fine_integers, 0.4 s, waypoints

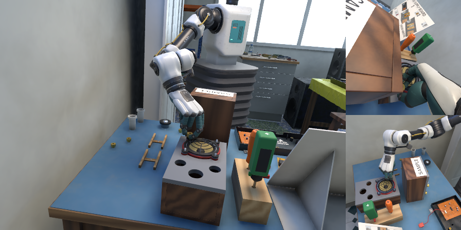R 510 -487 136, -1 -1 -100, 92 39 -1, 16, tips 13 32 124, 24 63 125, 6 62 125, -10 41 56, -22 41 51. Base. Camera 1092 -833 456, -84 41 -36, 41 91 7
50963,-48687,13642,-17307,-26197,130,1559,1319,3219,12392,2399,6337,12523,556,6218,12455,-979,4068,5649,-2172,4143,5085,0,0,0

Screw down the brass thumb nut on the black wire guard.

51176,-48688,13645,-9335,-29998,60,1779,1328,3137,12391,2398,6354,12523,567,6379,12515,-980,4069,5749,-2127,4129,5113,3,3,3
